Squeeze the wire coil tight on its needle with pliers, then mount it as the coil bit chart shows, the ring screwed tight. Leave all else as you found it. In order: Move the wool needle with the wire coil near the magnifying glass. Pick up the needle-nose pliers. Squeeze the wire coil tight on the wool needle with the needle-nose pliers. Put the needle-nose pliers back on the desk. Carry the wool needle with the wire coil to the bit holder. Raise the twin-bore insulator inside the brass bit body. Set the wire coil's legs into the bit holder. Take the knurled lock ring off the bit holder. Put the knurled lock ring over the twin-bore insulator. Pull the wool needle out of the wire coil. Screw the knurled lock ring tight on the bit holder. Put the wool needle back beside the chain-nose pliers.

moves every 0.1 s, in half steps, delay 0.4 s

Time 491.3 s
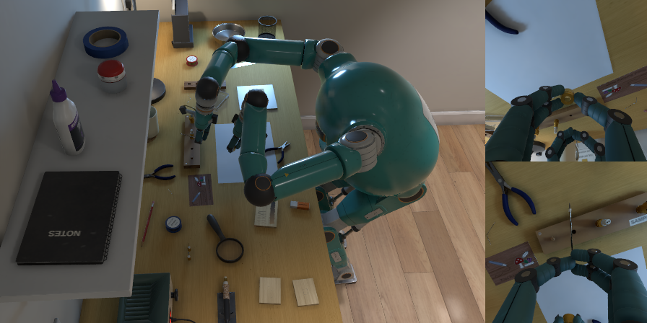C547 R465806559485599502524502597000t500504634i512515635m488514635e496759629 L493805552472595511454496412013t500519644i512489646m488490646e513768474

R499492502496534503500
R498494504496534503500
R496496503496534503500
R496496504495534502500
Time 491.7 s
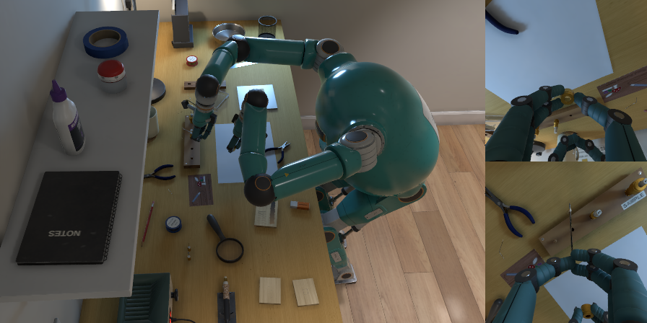C547 R465802558484599503548505588000t500504634i512515635m488514635e496757627 L493805552472595511454496412013t500519644i512489646m488490646e513768474

R495494506494534499500
R492496507494534499500
R492496507493534501500
R491496505493534501500
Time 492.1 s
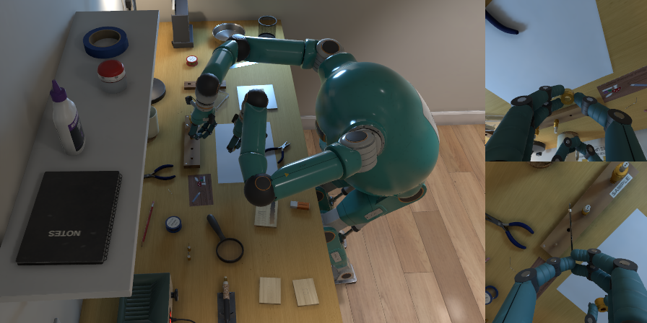C547 R464801558483598504568509573000t500504634i512515635m488514635e496756626 L493805553472595511454496412013t500519644i512489646m488490646e513768474

R489496504491534500500
R489498504493528501500
R491498505493520501500
R496498503496512500500
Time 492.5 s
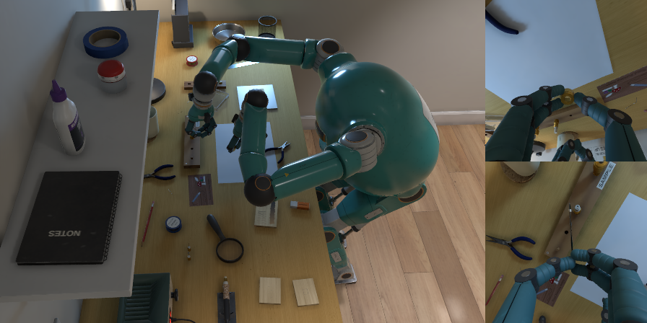C547 R463800560484599503584512553000t500504634i512515635m488514635e496756627 L493805552472595511454496412013t500519644i512489646m488490646e513768474

R499500502
hold
hold
R497500505496500503500
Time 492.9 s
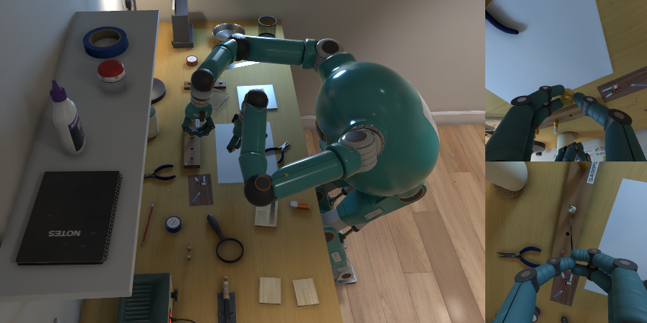C547 R460799560484599501593515533000t500504634i512515635m488514635e496757628 L493805552472595511454496412013t500519644i512489646m488490646e513768474

R496498509493500505500
R493498510490498506500
R495500506493498505500
R497504505496500503500 Lm500505499
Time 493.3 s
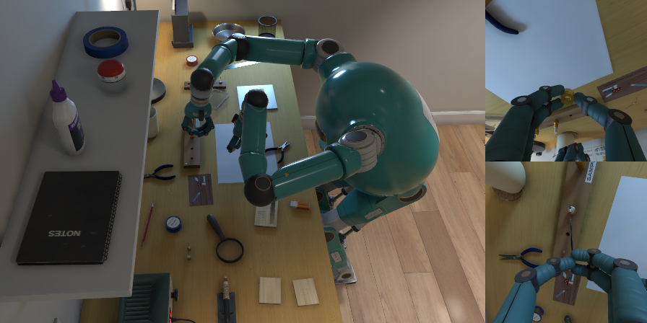C547 R460799561484599501594515531000t500504634i512515635m488514635e496757629 L493805552472595511454496412013t500519644i512489646m488490646e513768474

R499504502
R500504500
hold
hold
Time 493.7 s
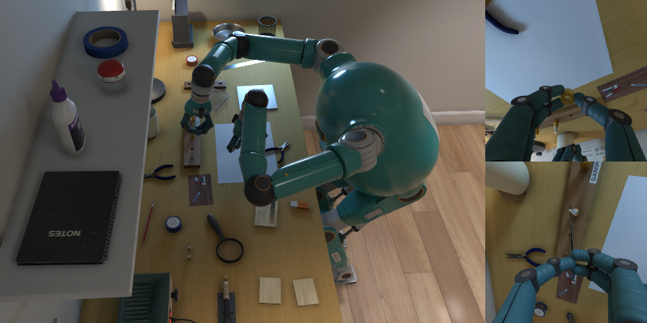C547 R459799562480598495593521531000t500504634i512515635m488514635e496758634 L493805553472595511454496412013t500519644i512489646m488490646e513768474

hold
R502500501
R504500500
hold
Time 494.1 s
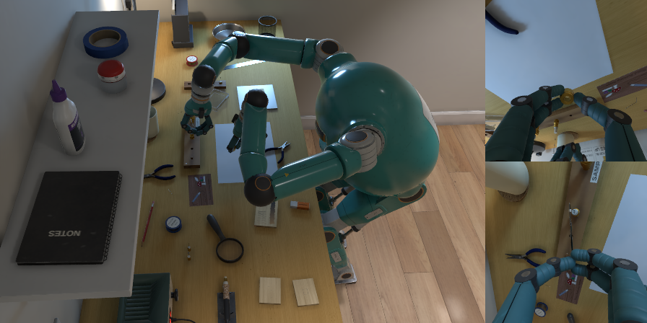C547 R459800562480598495593521530000t500504634i512515635m488514635e497758634 L493805552472595511454496412013t500519644i512489646m488489647e513768474

hold
R500502500
hold
R500504500
R500506500
